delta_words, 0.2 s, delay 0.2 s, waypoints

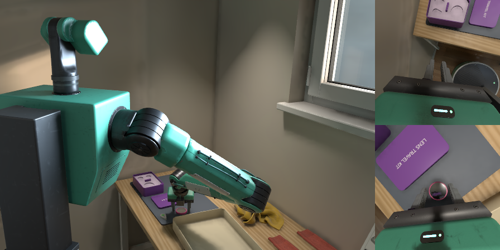R -13 785 1342, 2 91 41, 100 0 -5, 57. L -376 624 1430, 20 91 37, 52 22 -83, 18. Base. Camera 812, 1 28 96, 100 -2 0

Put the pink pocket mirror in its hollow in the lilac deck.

R up 34 near 1 cw 1 close 10 L up 1 B500501500
